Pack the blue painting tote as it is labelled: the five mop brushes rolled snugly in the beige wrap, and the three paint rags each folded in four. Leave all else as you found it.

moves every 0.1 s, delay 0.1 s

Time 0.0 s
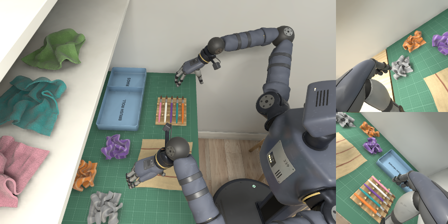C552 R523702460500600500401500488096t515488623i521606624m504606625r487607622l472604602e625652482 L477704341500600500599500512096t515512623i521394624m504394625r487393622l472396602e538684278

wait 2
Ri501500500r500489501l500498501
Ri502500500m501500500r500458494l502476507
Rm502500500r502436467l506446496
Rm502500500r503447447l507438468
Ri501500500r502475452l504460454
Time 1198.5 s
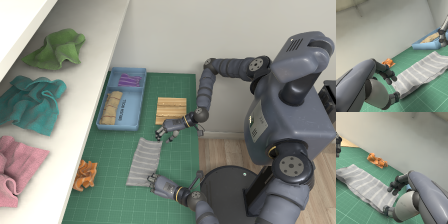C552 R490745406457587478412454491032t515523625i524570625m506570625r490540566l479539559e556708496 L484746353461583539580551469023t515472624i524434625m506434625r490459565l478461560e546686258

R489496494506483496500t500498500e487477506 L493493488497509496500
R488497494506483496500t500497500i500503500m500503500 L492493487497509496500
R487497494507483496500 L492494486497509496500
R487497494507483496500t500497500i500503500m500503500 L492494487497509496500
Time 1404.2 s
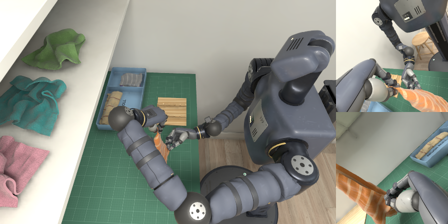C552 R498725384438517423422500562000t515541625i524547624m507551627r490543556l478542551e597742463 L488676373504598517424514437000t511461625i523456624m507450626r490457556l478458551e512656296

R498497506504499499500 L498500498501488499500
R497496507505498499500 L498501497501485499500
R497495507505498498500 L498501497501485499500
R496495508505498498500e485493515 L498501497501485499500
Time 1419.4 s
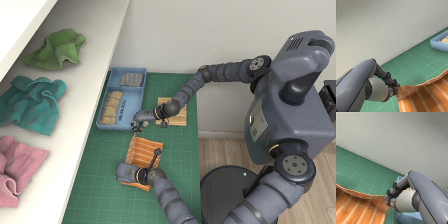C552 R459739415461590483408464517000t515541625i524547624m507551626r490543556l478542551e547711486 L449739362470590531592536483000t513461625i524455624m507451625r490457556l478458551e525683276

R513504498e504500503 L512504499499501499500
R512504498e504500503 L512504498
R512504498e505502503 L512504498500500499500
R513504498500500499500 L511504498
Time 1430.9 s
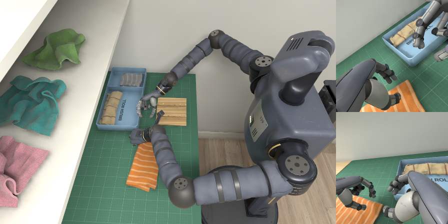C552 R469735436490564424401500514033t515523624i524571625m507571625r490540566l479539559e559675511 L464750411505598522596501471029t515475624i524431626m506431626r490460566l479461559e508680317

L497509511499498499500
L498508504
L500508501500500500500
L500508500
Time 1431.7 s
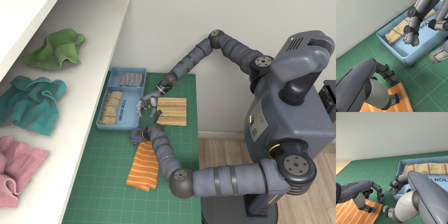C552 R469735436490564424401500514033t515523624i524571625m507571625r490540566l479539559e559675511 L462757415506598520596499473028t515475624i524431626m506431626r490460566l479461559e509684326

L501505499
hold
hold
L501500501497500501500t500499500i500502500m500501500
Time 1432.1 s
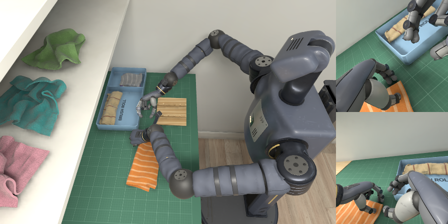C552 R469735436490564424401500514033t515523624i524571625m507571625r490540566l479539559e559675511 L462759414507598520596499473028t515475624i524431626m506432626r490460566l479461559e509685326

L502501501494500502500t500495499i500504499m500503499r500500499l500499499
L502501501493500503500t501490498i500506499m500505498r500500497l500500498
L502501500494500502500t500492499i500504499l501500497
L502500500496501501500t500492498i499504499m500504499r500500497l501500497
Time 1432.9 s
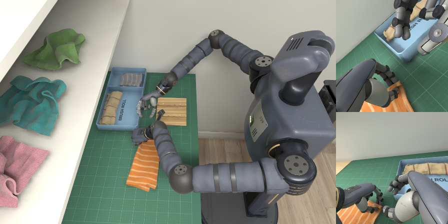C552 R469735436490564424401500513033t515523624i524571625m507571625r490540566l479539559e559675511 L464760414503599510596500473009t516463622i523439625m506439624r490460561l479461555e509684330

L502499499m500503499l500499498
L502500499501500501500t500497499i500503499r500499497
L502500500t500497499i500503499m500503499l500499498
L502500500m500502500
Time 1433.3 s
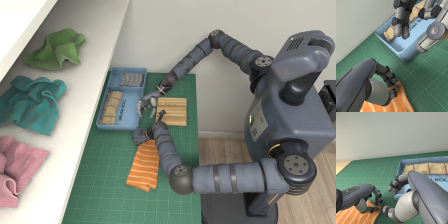C552 R469735436490564424401500514033t515523624i524571625m507571625r490540566l479539559e559675511 L465760414501599511596502473003t516460622i523442624m506442623r491459558l479460552e509684329

Lr499499499l500499499
Li500501500
Lt500498500m500501500r499499499l500499499
Lr500498499
Li500502500m500502500
hold
L501500500t500497499
Li499503499m500502499
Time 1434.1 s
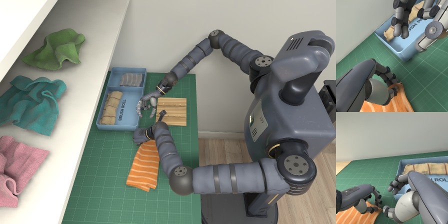C552 R469735436490564424401500514033t515523624i524571625m507571625r490540566l479539559e559675511 L465760414501599511596502473001t516459622i523444624m506443624r490457556l478459550e509684328

L501500499
hold
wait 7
L500497500
L501495500500500499500
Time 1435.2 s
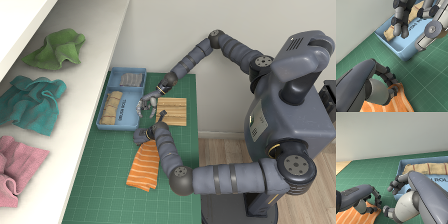C552 R469735436490564424401500514033t515523624i524571625m507571625r490540566l479539559e559675511 L465760414501599511596502473001t516459622i523444624m506444624r490457556l478459550e509684328

L501494500501500498500
L500494500501500497500
L500493499501500497500
L501493499501500498500
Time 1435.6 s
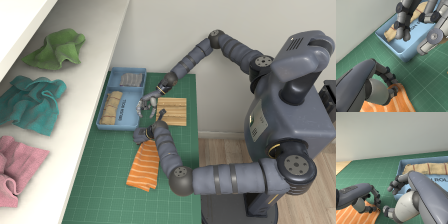C552 R469735436490564424401500514033t515523624i524571625m507571625r490540566l479539559e559675511 L466757414504599512596499473000t516459622i523444624m506444624r490457556l478459550e508683327

L501493500502500498500
L502493500503499499500e499495495
L502492498505499500500
L503491497506499501500
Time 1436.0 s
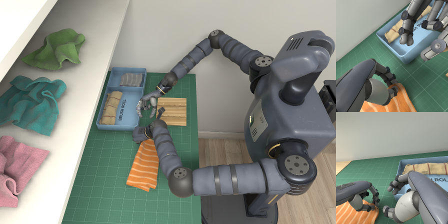C552 R469735436490564424401500514033t515523624i524571625m507571625r490540566l479539559e559675511 L466754414507599515596498473000t516459622i523444624m506444624r490457556l478459550e508681326

L503491498507499501500
L504491498507499500500
L503491498507498500500
L503492498507498501500
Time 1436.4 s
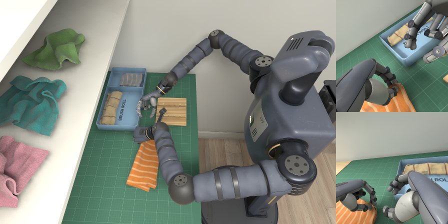C552 R469735436490564424401500513033t515523624i524571625m507571625r490540566l479539559e559675511 L467750413505597524597501475000t516459622i523444624m506444624r490457556l478459550e508682320

L502495499
L501498499502500500500
hold
hold
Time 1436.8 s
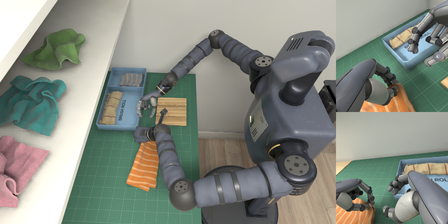C552 R469735436490564424401500513033t515523624i524571625m507571625r490540566l479539559e559675511 L468748413504595531597503476000t516459622i523444624m506444624r490457556l478459550e509683316

hold
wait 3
L501496500502500500500t500495498m500503499
L503492499504499501500t501494498i500503499
L504491498505499501500m499504499
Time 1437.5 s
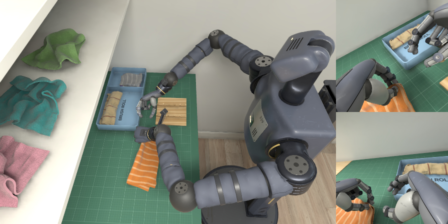C552 R469735436490564424401500514033t515523624i524571625m507571625r490540566l479539559e559675511 L468747413504594533597504477000t516459622i523444624m507444624r490457556l478459550e509683315

L504492498505499500500e501499491
L504491499505499500500i499504499
L503491499505499500500t501493498
L504492499505499500500
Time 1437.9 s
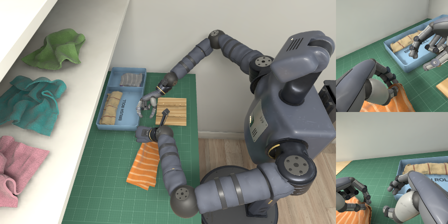C552 R469735436490564424401500513033t515523624i524571625m507571625r490540566l479539559e559675511 L470743413503592540597506479000t516460622i523444624m506444624r490457556l478459550e510683311

L505492498505499500500
L505493498505498500500m500504498
L506493499505498500500
L506493499504499500500
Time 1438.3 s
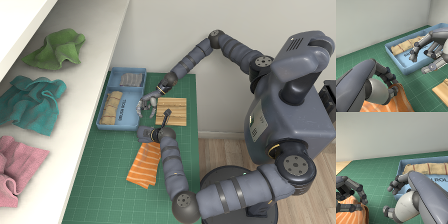C552 R469735436490564424401500513033t515523624i524571625m507571625r490540566l479539559e559675511 L472739413502588547598508481000t516459623i523444625m506444624r490457556l478459550e511684307

L506493499504499500500
L507493499504498500500
L506494498504498500500
L504496499
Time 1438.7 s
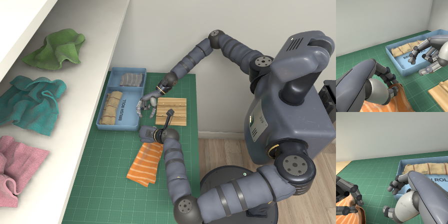C552 R469735436490564424401500514033t515523624i524571625m507571625r490540566l479539559e559675511 L475736412501585552598509484000t516459623i523444625m506444624r490457556l478459550e512686304

L501498500501500500500
hold
hold
hold
R509502495496503498500t500499500
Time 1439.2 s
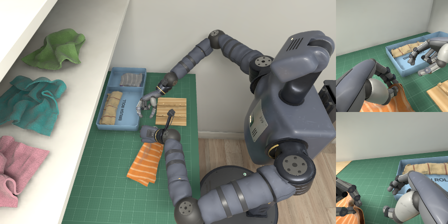C552 R469735436490564424401500514033t515523624i524571625m507571625r490540566l479539559e559675511 L475736412501584554598509485000t516459623i523444625m506444624r490457556l478459550e513687303

R516505490492506496500i500501500m500501500
R520507490490508495500
R519506490490508495500
R519506489490508495500
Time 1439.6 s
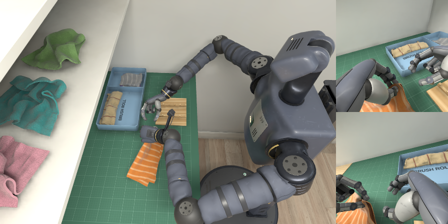C552 R476737432486556418403508522035t515522624i524572625m507572625r490540566l479539559e566684512 L475736412501584554598509485000t516459623i523444625m506444624r490457556l478459550e513687303

R518506489490507495500
R515506489491506496500
R512506489493505497500
R508507489496503498500
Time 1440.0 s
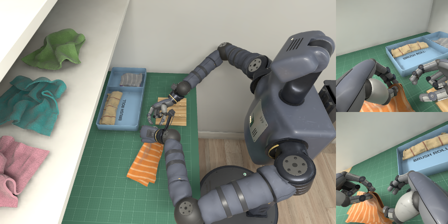C552 R482739427481546413406517530035t515522624i524572625m507572625r490540566l479539559e574694511 L475736412501584554598509485000t516459623i523444625m506444624r490457556l478459550e513687303

R503507490
R500506490
R500506491
hold
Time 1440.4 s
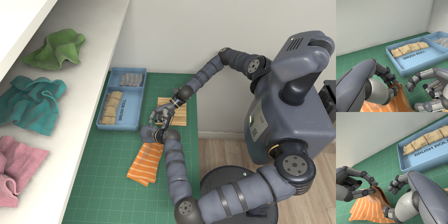C552 R484742423480544412407519531035t515522624i524572625m507572625r490540566l479539559e575700509 L475736412501584554598509485000t516459623i523444625m506444624r490457556l478459550e513687303

hold
R500500500
hold
Rm500499500
R500501497i500499500
R500503494i499500500
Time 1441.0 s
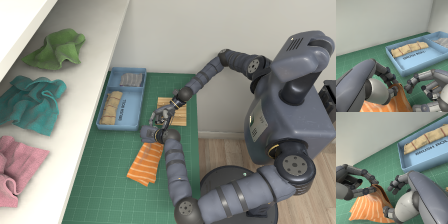C552 R484743422480544412407519531035t515522624i524572625m507572625r490540566l479539559e575702508 L475736412501584554598509485000t516459623i523444625m506444624r490457556l478459550e513687303

R499504493t501505499i499497499m500498499r500500499
R499504493t500502500i500498500m500499500r500501500
R499503493t501507499i500497499m499497499r500500499
R500503493t500500501i500499501m500499501r500500501
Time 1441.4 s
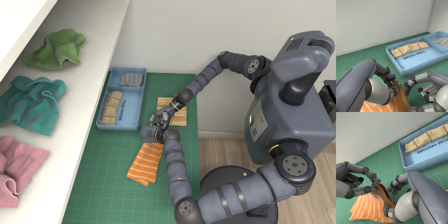C552 R483744419480544412407519531030t515525624i523570625m507570625r490540566l479539559e574705506 L475736412501584554598509485000t516459623i523444625m506444624r490457556l478459550e513687303

R500504493t501506499i500498500m500497499r500500499
R499504494t500498501i500499501m500499501r500500501
R499503493t500505499i500498499m500497499r500500499
R499503493t499497501i501500500m500501501r500500501
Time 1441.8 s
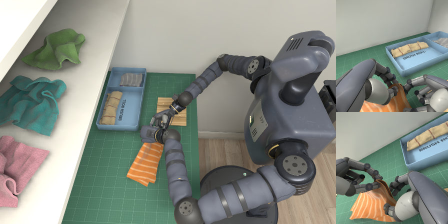C552 R483746416480544412407519531024t516528623i523568625m506568625r490540566l479539559e574708504 L475736412501584554598509485000t516459623i523444625m506444624r490457556l478459550e513687303

hold
Ri500501501
Rt500498500
hold
hold
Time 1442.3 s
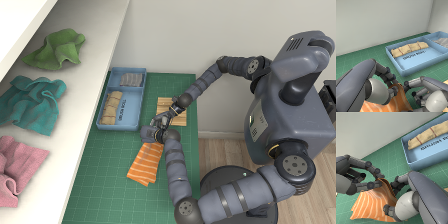C552 R483747415480544412407519531028t515525624i524568626m506569626r490540566l479539559e573709503 L475736412501584554598509485000t516459623i523444625m506444624r490457556l478459550e513687303

Rt500505500i500494500m500494500
hold
Ri500493499
Rt500504500i500493499m500494499
Rt500504500i500494500m500494500
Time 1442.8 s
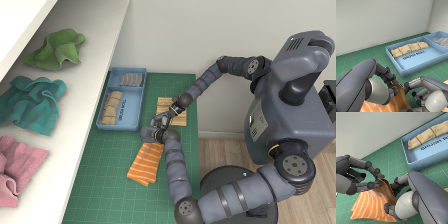C552 R483747415480544412407519531018t515530624i524563626m506563626r490540566l479539559e573709503 L475736412501584554598509485000t516459623i523444625m506444624r490457556l478459550e513687303

hold
Rt500504500i500495500m500495500
Rt500504500i500494500m500495500
Rt500504500i500494500m500495500
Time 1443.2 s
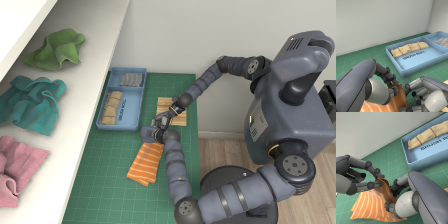C552 R483747415480544412407519531008t515534624i524557626m506557626r490540566l479539559e573709503 L475736412501584554598509485000t516459623i523444625m506444624r490457556l478459550e513687303

Rt500504500i500494500m500495500
Rt500505500i500493499m500494500
Rt500505500m500494500
Rt500507499 L500500500
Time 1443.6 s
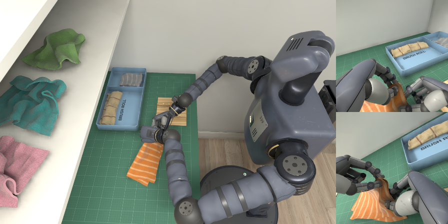C552 R483747415480544412407519531000t515536625i525551626m507552626r490540566l479539559e573709503 L475736412501584554598509485000t516459623i523444625m506444624r490457556l478459550e513687303

Rt500508497i498495498m499496497r500500499
Rt501514496i497492498m499493496r500500497l500500498
Rt501518494i496490497m498491495l501500497
Rr500500497
